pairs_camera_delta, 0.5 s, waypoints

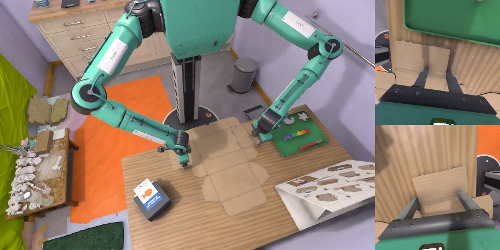R -28 170 940, 1 49 87, -29 -83 47, 100. L 370 75 987, 2 49 87, 30 83 -47, 46. Base. Camera 896, -3 -54 -84

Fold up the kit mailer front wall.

R: position x=+17 y=-22 z=-19 rotation rx=-1.5 ry=+7.7 rz=-1.4 grip=+5 | L: position x=+4 y=-5 z=-34 rotation rx=+1.5 ry=-8.8 rz=-3.4 grip=-46 | base forward=+0 left=+0 turn_left=+0.0
